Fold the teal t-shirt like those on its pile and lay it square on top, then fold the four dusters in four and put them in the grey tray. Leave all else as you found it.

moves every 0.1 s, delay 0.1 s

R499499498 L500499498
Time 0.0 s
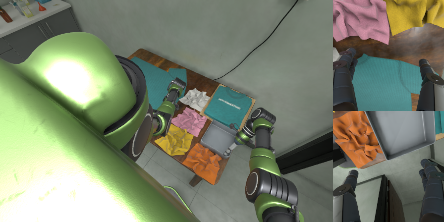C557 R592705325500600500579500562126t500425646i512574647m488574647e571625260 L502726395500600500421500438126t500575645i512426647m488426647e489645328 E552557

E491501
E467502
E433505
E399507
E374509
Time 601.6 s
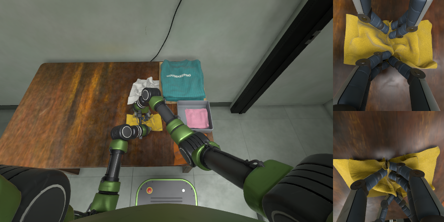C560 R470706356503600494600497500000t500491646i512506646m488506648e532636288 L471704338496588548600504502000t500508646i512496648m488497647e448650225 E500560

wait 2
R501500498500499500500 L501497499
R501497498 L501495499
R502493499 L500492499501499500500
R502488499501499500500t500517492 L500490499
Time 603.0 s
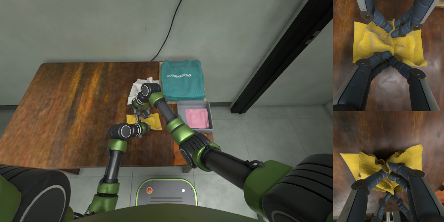C560 R470696356503600495600497504000t500493645i512506646m488505647e533637287 L471695338494587549600503506000t500508646i512496648m488497647e448650223 E500560

L501495500
hold
L500498499
hold
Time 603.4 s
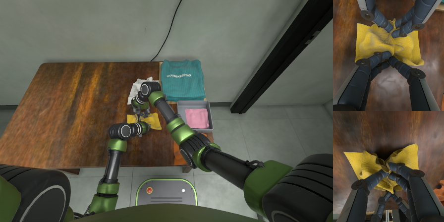C560 R470695356503600495600497505000t500493645i512506646m488505647e533637287 L471694338494587550600503507000t500508646i512496648m488497647e448650223 E500560

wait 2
R501495499 L501495499
R501490499 L501491499
R501484500501500501500 L501485500501500500500
R501480500 L501481500
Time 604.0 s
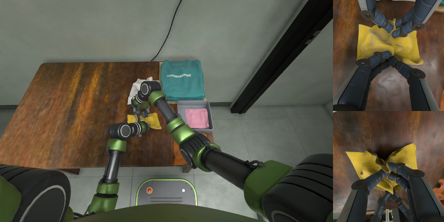C560 R470693356503600496600497505000t500493645i512506646m488505647e533637287 L471692338494586550600503507000t500508646i512496648m488497647e448650223 E500560

R501476500502500501500 L500477500502500500500
R501474500 L500474501502501500500
R501472500502500500500 L500473501502501501500
R501472501502501500500 L501473501502501501500
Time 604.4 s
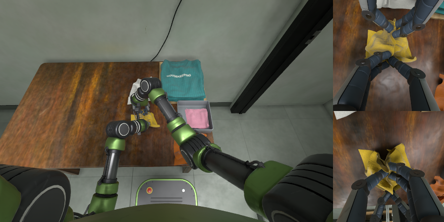C560 R471685357502600498600498505000t500493645i512506646m488505647e533638286 L471685338494586552600503506000t500508646i512496648m488497647e448650224 E500560

R501473502502501500500 L501473502
R502474502502501500500 L502474502502500500500
R505474503 L505475503502500500500
R509475504502501500500 L508475503503501500500
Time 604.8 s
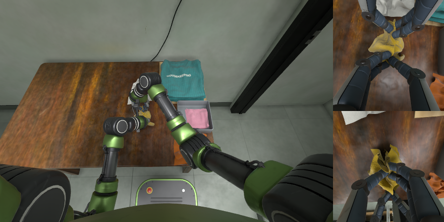C560 R471678358502600499600498504000t500493645i512506646m488505647e533637287 L471678339494585553600503506000t500508646i512496648m488497647e448650225 E500560

R513475505 L512476504
R515476505 L515477505502501500500
R517478505501501500500 L516478506502501500500
R517480505501501500500 L517480506
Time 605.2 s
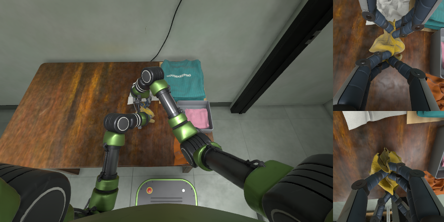C560 R475670360502600501600498503000t500493645i512506646m488505647e534637288 L475670341494583555600503505000t500508646i512496648m488497647e448651229 E500560

R515484505 L515484505
R512487503 L512488504501501500500
R508492502 L508492502
R505495501
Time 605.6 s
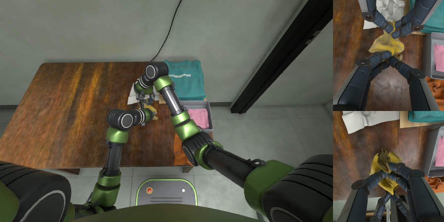C560 R479666361502600502600498502000t500493645i512506646m488505647e535637289 L478666343495583556600503504000t500508646i512496648m488497647e447651232 E500560

hold
hold
hold
hold
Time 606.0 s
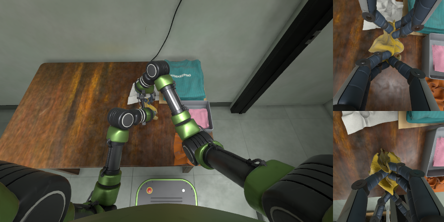C560 R480665361502600502600498502000t500493645i512506646m488505647e535637289 L479665343495582556600503504000t500508646i512496648m488497647e448651233 E500560

hold
hold
hold
hold
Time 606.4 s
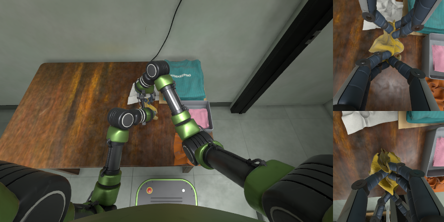C560 R479665361502600502600498502000t500493645i512506646m488505647e535637289 L479665343495582556600503504000t500508646i512496648m488497647e448651233 E500560

hold
R504500500501500500500 L505499500
R509500501 L509499501
R515500502 L515499502
R519500503 L519500503
R524500504 L524501503
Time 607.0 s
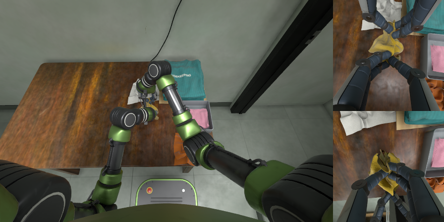C560 R483665362502600503600498502000t500493645i512506646m488505647e537637289 L483665344495582556600503504000t500508646i512496648m488497647e448652234 E500560

R527501504501500500500 L527501504500500499500
R531501504 L531501504
R534502505 L534502504500501499500
R535502504501500499500 L536502504500501499500
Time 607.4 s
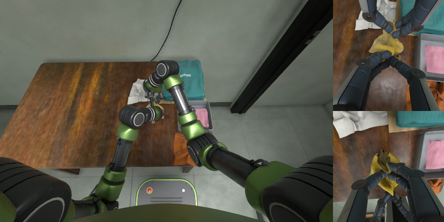C560 R492666364502600503600498502000t500493645i512506646m488505647e541639288 L491666345496583556600503504000t500508646i512496648m488497647e448652239 E500560

R537503504 L537503503501501499500
R536503503 L537504503501501498500
R537504503500500499500 L536504502
R537506502 L536505502500502498500
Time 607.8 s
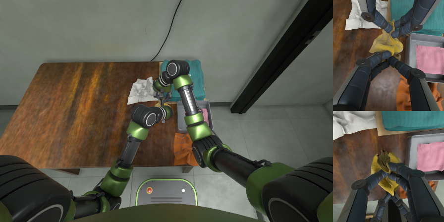C560 R502667365503600504600497502000t500493645i512506646m488505647e544640287 L501667347497582557600502503000t500508646i512496648m488497647e449652242 E500560

R537507502500500498500 L537506502
R536508502 L537508501500502498500
R536508501499500498500 L536509501
R535509501 L535509500500501498500
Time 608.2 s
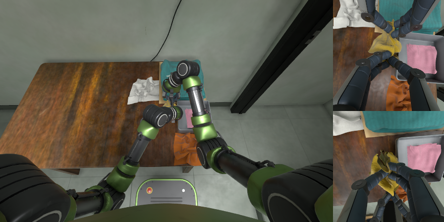C560 R515669366504600504600496502000t500493645i512506646m488505647e550642286 L514669348499582557600500502000t500508646i512496648m488497647e452652247 E500560

R533510500499500498500 L533510500500501497500
R532511500 L531510500500502497500
R529512500500501498500 L529512500500502497500
R528513500499501497500 L528512500500502497500
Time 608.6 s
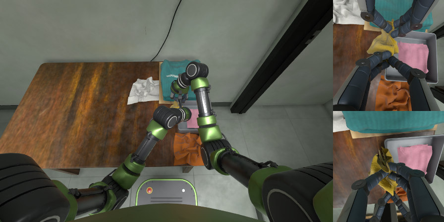C560 R525673367506600503600494502000t500493645i512506646m488505647e553643284 L524673348502582557600497500000t500508646i512496648m488497647e455652251 E500560

R527514499 L527514500500502497500
R526515499499500497500 L526515499500502497500
R525516499499500497500 L525516499499502497500
R524516500499500497500 L524516499499502497500
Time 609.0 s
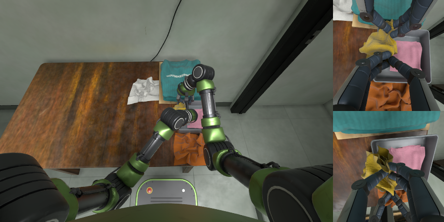C560 R533678367509600502600491502000t500493645i512506646m488505647e555643283 L533677348506582556600494498000t500508646i512496648m488497647e457651253 E500560

R522517500499500497500 L523517499499503497500
R522517500499500497500 L521517499499503496500
R520516499499500497500 L520516500
R519516499499500497500 L519516499499502497500
